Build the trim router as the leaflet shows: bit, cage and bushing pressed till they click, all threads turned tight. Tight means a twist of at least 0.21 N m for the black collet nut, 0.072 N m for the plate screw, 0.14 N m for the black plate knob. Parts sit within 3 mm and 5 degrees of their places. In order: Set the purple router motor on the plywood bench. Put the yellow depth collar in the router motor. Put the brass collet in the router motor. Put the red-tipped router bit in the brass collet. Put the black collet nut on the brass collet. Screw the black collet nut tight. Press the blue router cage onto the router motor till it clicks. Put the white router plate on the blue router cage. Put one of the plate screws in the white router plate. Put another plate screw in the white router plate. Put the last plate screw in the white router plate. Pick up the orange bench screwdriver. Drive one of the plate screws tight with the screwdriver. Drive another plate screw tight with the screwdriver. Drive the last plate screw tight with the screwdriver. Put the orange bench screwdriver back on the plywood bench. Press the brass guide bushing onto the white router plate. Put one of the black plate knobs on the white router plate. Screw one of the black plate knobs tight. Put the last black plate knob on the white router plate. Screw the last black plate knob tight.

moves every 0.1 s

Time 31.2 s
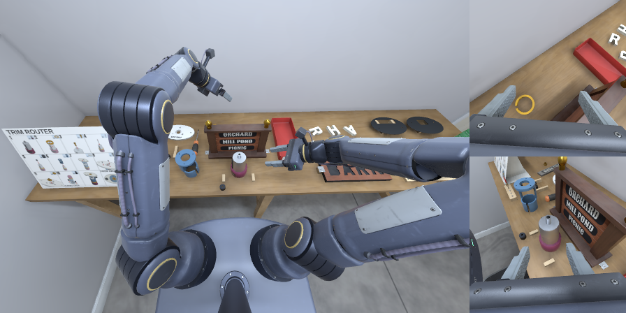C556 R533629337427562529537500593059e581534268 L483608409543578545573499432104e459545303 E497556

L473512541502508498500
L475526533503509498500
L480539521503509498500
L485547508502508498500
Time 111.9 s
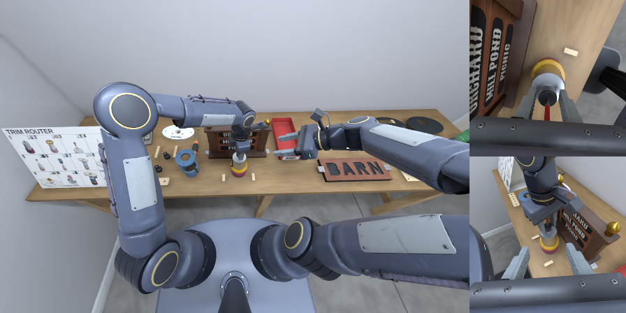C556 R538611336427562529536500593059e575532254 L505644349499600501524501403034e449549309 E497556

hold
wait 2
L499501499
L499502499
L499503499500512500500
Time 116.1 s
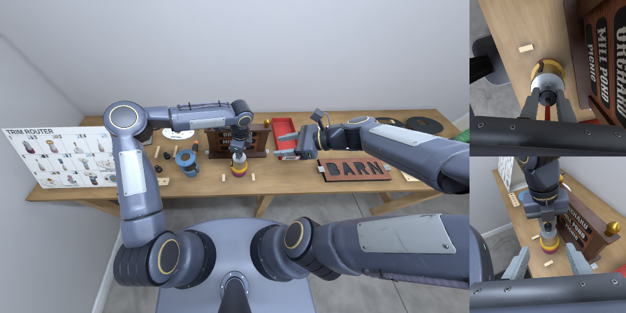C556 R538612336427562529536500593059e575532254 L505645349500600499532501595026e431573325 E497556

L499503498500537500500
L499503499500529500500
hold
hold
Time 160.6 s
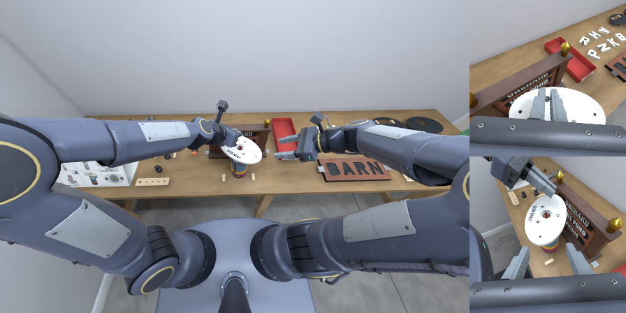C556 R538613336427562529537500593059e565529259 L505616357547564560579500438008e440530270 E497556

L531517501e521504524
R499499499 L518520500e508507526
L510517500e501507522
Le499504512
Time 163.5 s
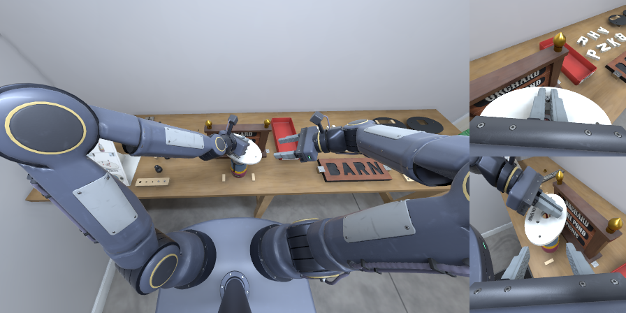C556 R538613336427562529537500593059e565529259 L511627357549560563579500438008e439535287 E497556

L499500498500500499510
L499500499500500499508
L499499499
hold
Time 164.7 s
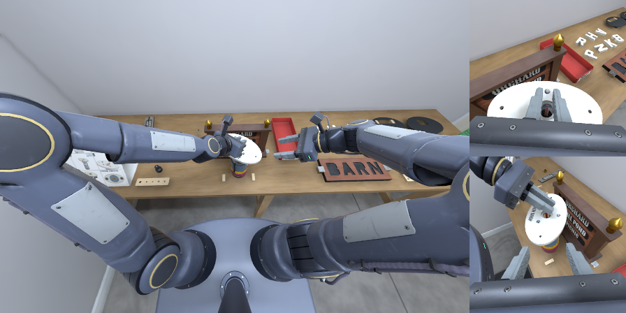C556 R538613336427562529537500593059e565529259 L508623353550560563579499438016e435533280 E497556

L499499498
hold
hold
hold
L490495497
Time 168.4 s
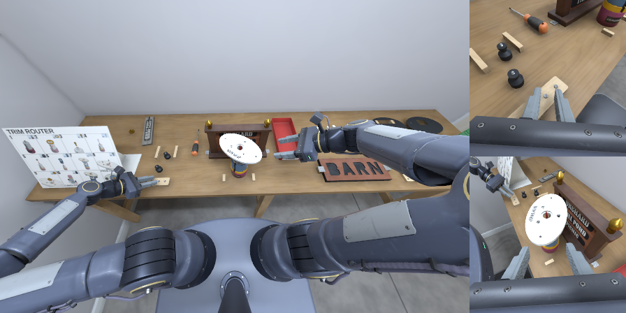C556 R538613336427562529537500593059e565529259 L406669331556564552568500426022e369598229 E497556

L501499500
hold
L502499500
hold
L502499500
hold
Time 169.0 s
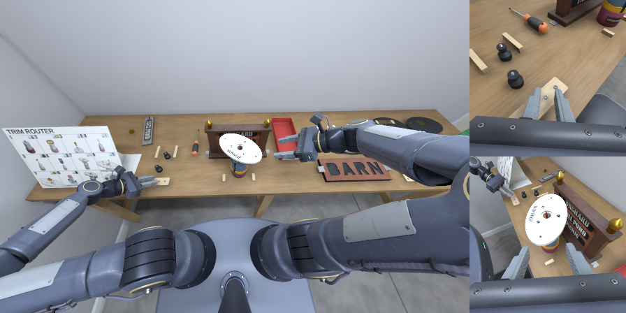C556 R538613336427562529537500593059e565529259 L406669331556564552568500426022e369598230 E497556

hold
L502506502500500500497
L504512504500500500494
L505516506
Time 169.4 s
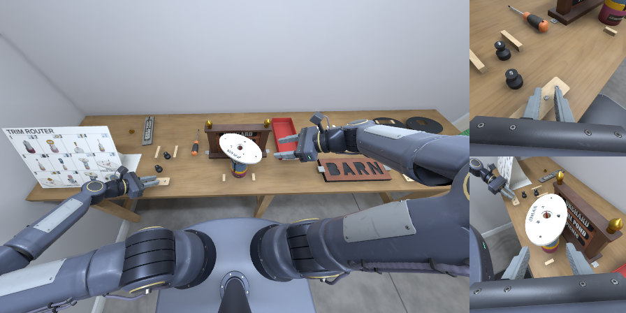C556 R538613336427562529537500593059e565529259 L407673332557564552568500426016e368599231 E497556

L504515505
L502508503
L502502501
L502502500500500500484
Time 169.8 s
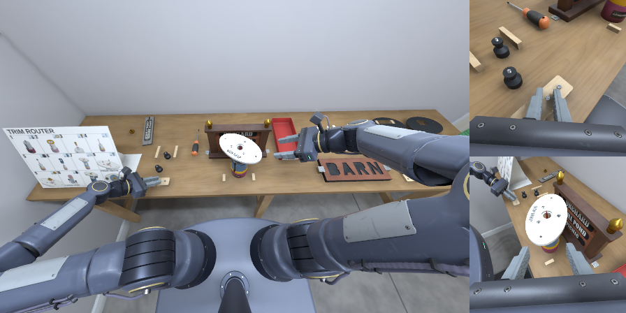C556 R538613336427562529537500593059e565529259 L408675333557564552568500426010e367602234 E497556

hold
L501502501
hold
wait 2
L503490500e501494498
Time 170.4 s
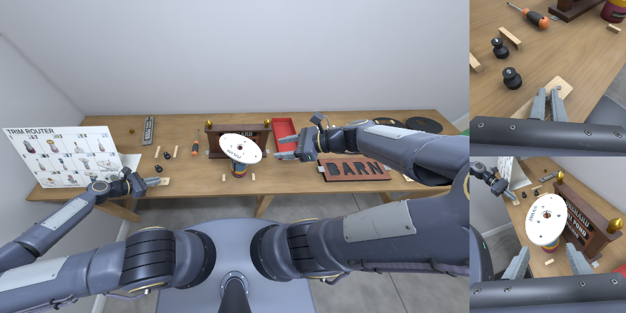C556 R538613336427562529537500593059e565529259 L408675334557564552568500426008e367602234 E497556

Re497500501 L507478500e503484498
L519465500500502500500e504475500
L529459499500504500500e506470503
L534457499500505500500e507467505
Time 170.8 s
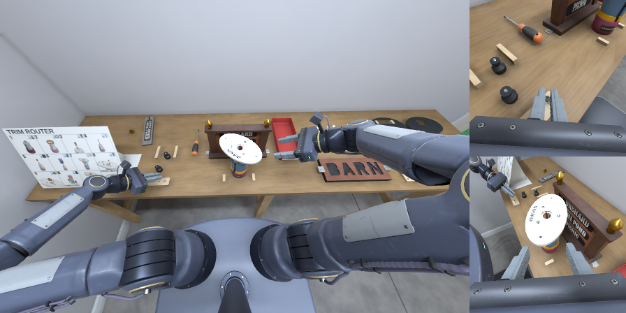C556 R538613336427562529537500593059e565529259 L415663334558564550566500425008e369592234 E497556

L536457499500505500500e508469506
L537456499501505500500
L537456499501505499500
L537456499500505499500
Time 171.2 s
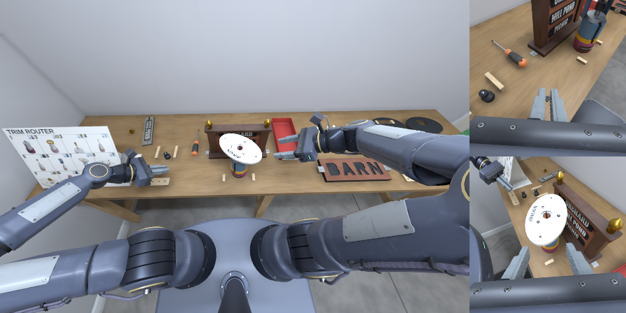C556 R538613336427562529537500593059e565529259 L429645333561564547561500420008e373579236 E497556

L537456499500505499500
L536457499500505499500e512477506
L536456500501505499500e511480507
L537459501501505500500e511480511
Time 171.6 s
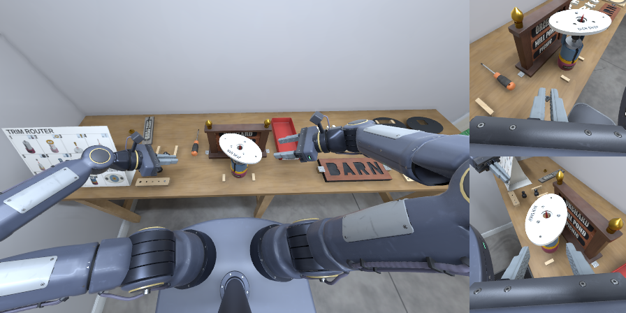C556 R538613336427562529537500593059e565529259 L445626333564564542555500416008e379567239 E497556

L540463503500505500500e511480516
L546470507500505499500
L549479511501506499500
L550490515501506499500
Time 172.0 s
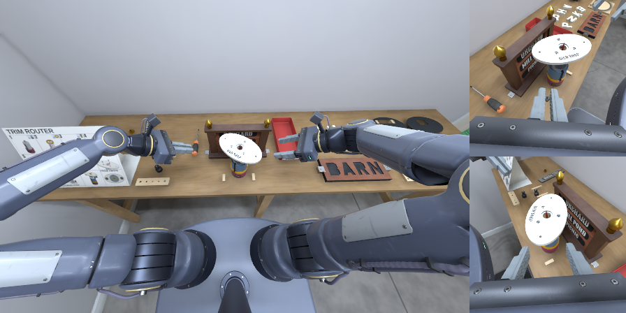C556 R538613336427562529537500593059e564529259 L463614336567564537548500412008e384558250 E497556

L550500517500505500500
L548506519500504500500e514493554
L547508519501504500500e513500556
L546510520501504499500
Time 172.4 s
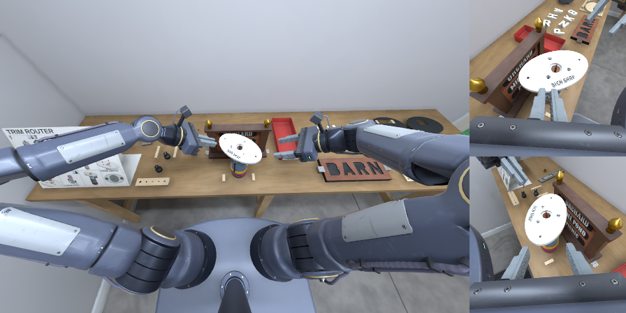C556 R538613336427562529537500593059e564529259 L484615344570564532542500409008e390554272 E497556

L544511518501504500500
L533515513500503500500
L519519507
L506515503
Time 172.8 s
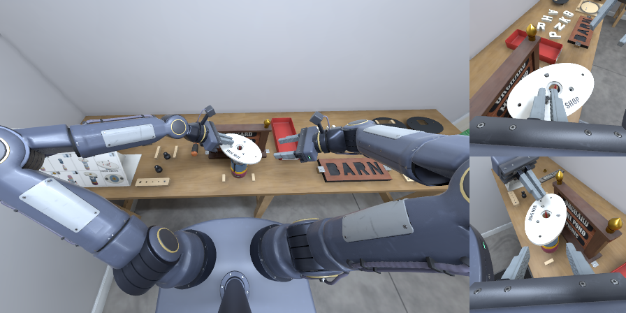C556 R538614336427562529537500593059e564529259 L498622350572564529537499407008e398555289 E497556

L501506500
hold
hold
hold
hold
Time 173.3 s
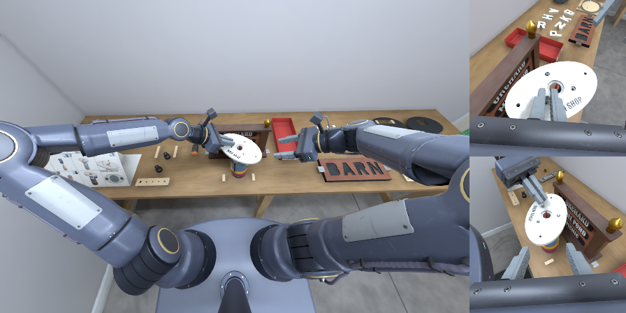C556 R538613336427562529537500593059e564529259 L498623350572564529538500407008e398556290 E497556

L499500499
hold
L499500498
hold
hold
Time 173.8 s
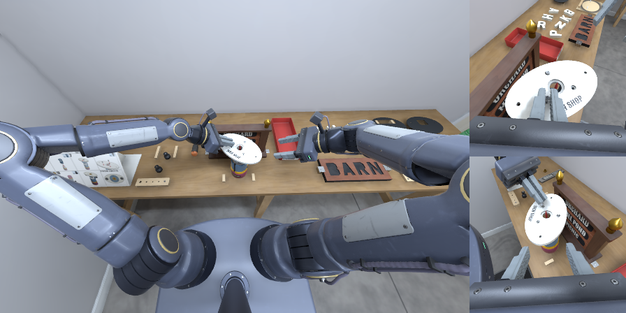C556 R538613336427562529537500593059e564529259 L498624350572564529538500407008e398556290 E497556

hold
L500503499504501491500
L500506500507501484500
L498506500505500487500
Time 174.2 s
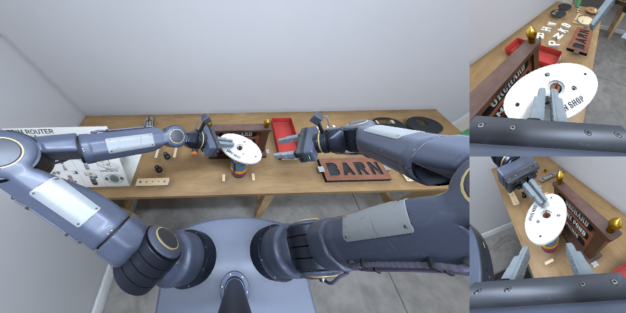C556 R538613336427562529537500593059e565529259 L498625350580551532537500407008e391564292 E497556

L499503499
L501502499
L501503498
L500502499
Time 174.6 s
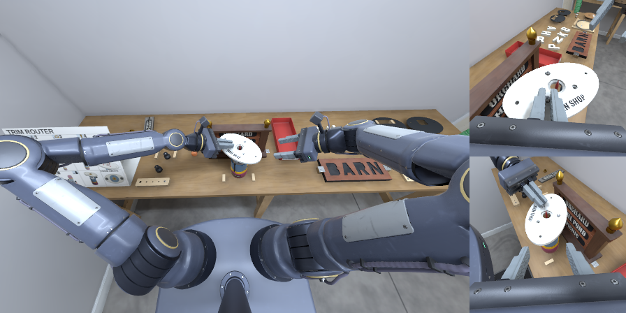C556 R538613336427562529537500593059e564529259 L498627350581550532537500407008e389569293 E497556

hold
hold
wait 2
L500501499
L500502499
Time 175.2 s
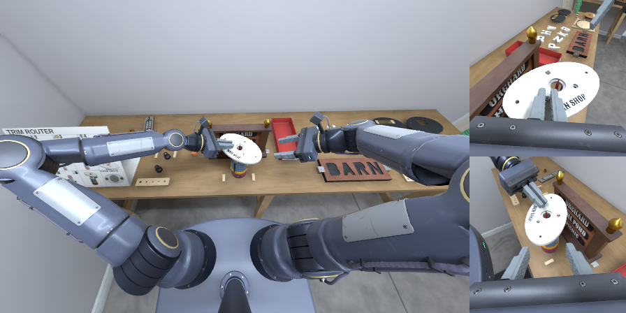C556 R538613336427562529537500593059e564529259 L497627351580550533538500407008e389569293 E497556

hold
hold
L501500499500500500510
L501500499500500500508
hold
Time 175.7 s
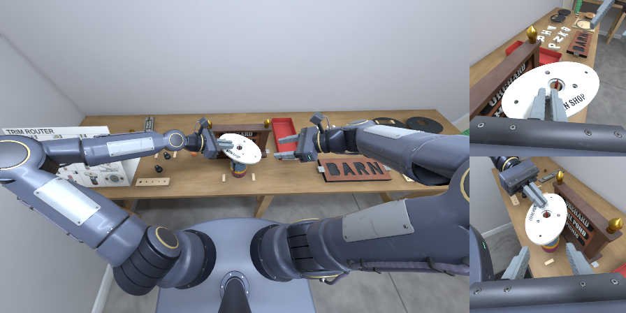C556 R538613336427562529537500593059e565529259 L497627350581550532537500407008e389569293 E497556

hold
hold
hold
L499500498
L494497496
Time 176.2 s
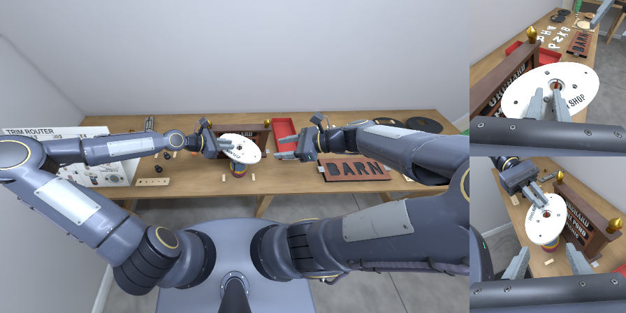C556 R538613336427562529537500593059e564529259 L497627350581550532537500407016e388569293 E497556

L489493494
L486490494
L487491494e488506485
L492495496e492506491
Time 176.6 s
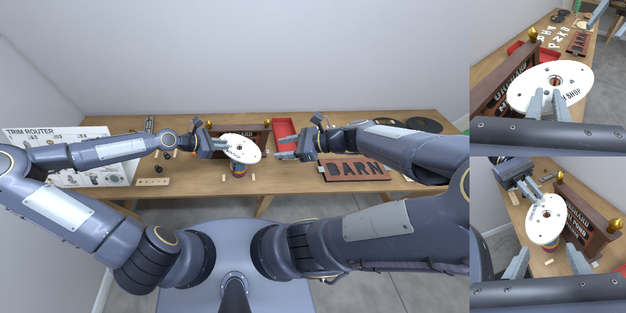C556 R538613336427562529537500593059e564529259 L492624348581550532537500407016e384570287 E497556

L497498498e497503497
hold
hold
L491494497500497500506
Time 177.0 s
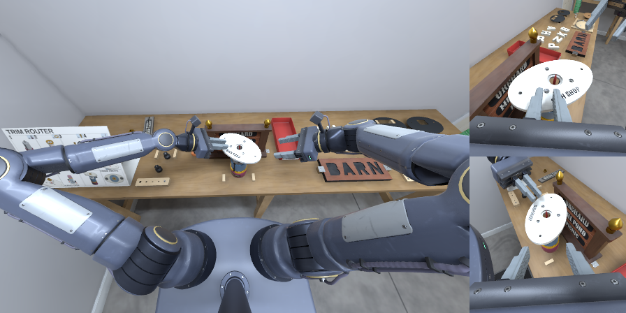C556 R538613336427562529537500593059e564529259 L492624348581550532537500407016e383570286 E497556

L480489495500493501500
L469486492499489502500
L462489491499486502500
L457501490498483502500
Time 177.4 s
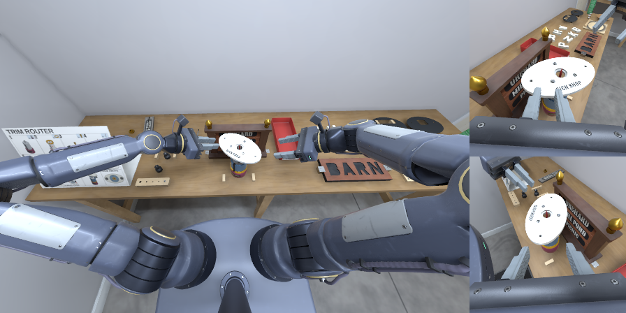C556 R538613336427562529537500593059e564529259 L480619346574552543550500414022e382563270 E497556

L457514490498483502500
L459524491498484502500
L460530491498484501500
L460533491498483501500
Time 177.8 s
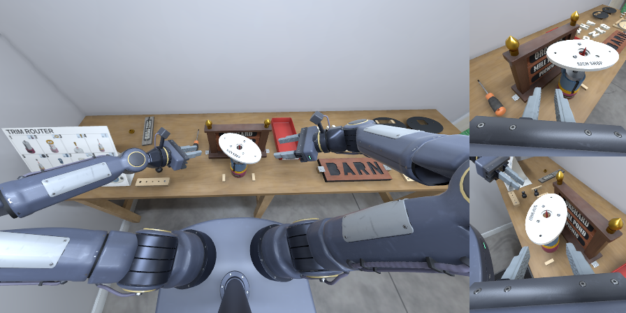C556 R538613336427562529537500593059e564529259 L462628342560555558570498428022e383559254 E497556

L460534491498483502500
L461534491497484502500
L460535490497484502500
L459535490498484502500
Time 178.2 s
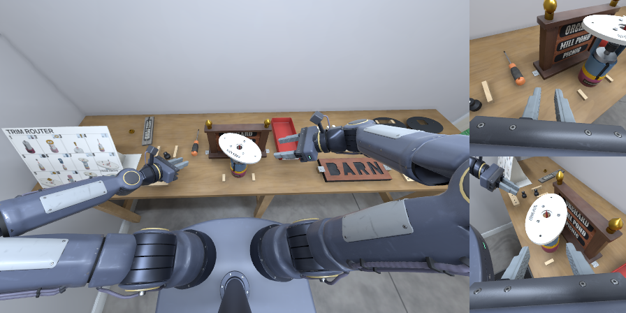C556 R538613336427562529537500593059e564529259 L445643338544558568585498447022e382560249 E497556

L461533490498484502500e496505499
L460533490497483502500
L460534490497483502500
L461533490497484502500
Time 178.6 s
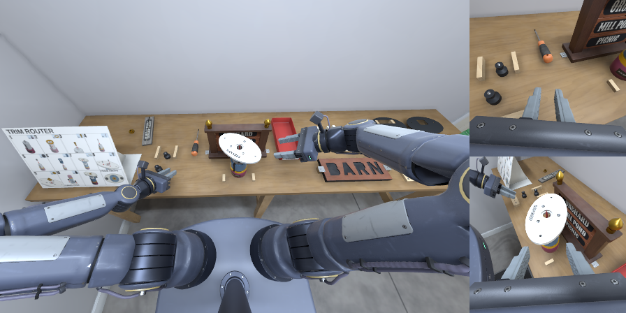C556 R538613336427562529537500593059e564529259 L428657334526561575595498469022e379564248 E497556

L463531490498485502500
L470524491498488502500
L478519493498491501500
L489509496
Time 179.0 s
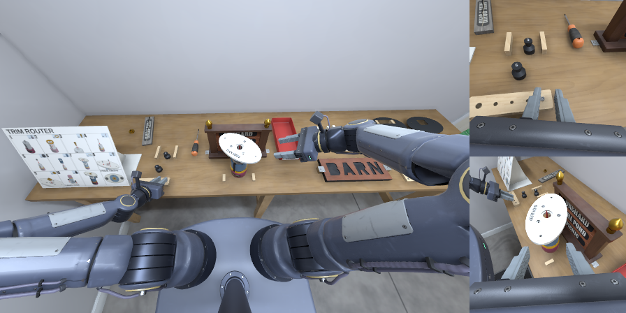C556 R538613336427562529537500593059e564529259 L415668331511564576599500486022e375572247 E497556

hold
hold
hold
hold
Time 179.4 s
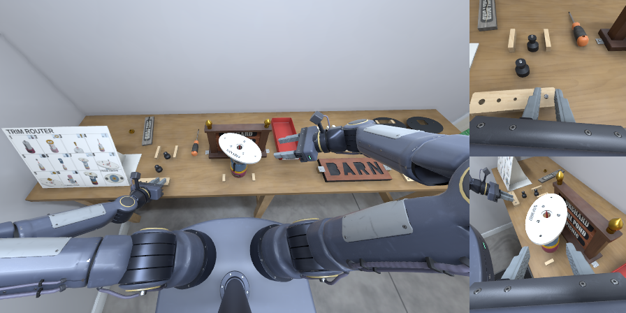C556 R538613336427562529537500593059e564529259 L414669331510564576599500487022e375572247 E497556

hold
hold
L501499500
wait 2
L501500499
hold
L501503501500499500497
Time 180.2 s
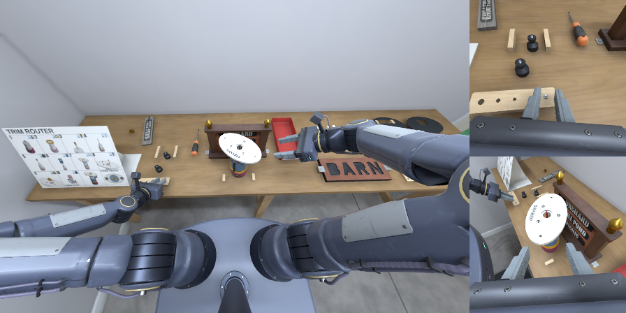C556 R538613336427562529537500593059e564529259 L415669331510564576599500487022e375572248 E497556

L501510504
L501515507
L500516507
L500511505500500501497
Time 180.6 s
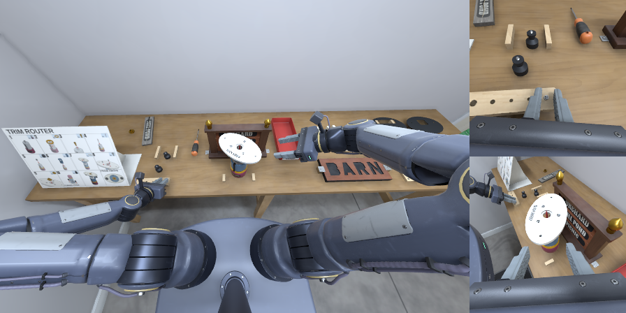C556 R538613336427562529537500593059e564529259 L415674333510564576599500488019e371579252 E497556

L501505502
L500500500500500500500
hold
hold
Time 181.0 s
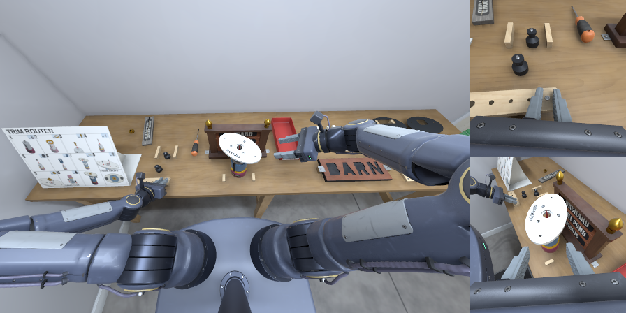C556 R538613336427562529537500593059e564529259 L415675334510564576599499488016e371579252 E497556

L501499499
hold
L501499499500500500484
hold
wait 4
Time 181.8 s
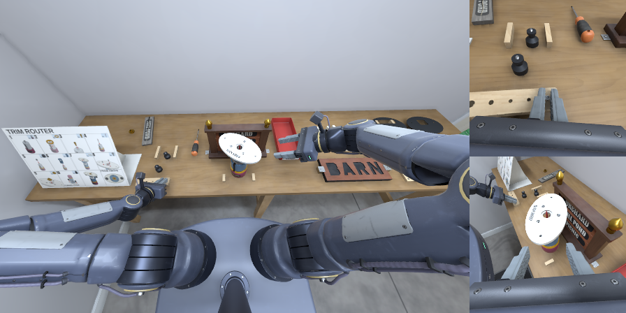C556 R538613336427562529537500593059e564529259 L415675334510564576599499488008e371579252 E497556

hold
hold
L504488500500501500500
L510476500500503500500
L526469499500508500500
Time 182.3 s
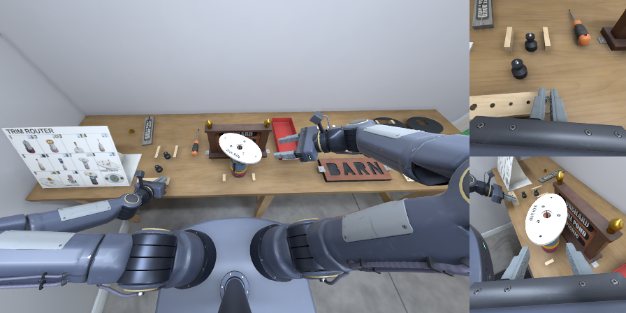C556 R538613336427562529537500593059e565529259 L416670334511565575599499486007e374574252 E497556

L539467500500512500500
L546466501501514500500
L549466501501516500500
L549466500500516500500
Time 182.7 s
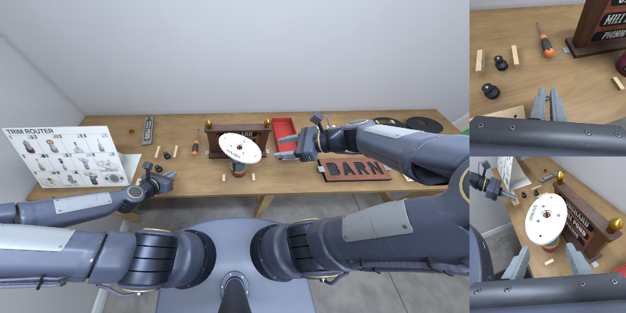C556 R538613336427562529537500593059e564529259 L434657334525564572594500467007e382560255 E497556

L549466499500516500500
L549466499500516500500
L549466499500516500500
L549466499500516500500
